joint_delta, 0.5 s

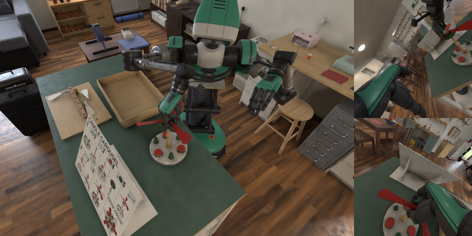R joints 124 43 -88 99 69 -102 103, 599 -183 230, 14 14 -98, 65 -76 -2, 11, tips 16 29 125, 16 64 125, 7 44 69, -10 41 62, -22 40 57. L joints 79 38 -20 114 64 -90 1, 556 149 310, 42 -6 -90, -65 67 -35, 96, tips 15 12 123, 21 -106 124, 4 -106 125, -13 -107 122, -28 -104 102. Torso joints 152. Base. Camera 1109 -154 834, -67 -2 -74, -5 100 2

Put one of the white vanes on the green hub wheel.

R504499503496503496495501t500500500i500501500m499500505r500499504l500500503 Li500500500m500500500 B500500500
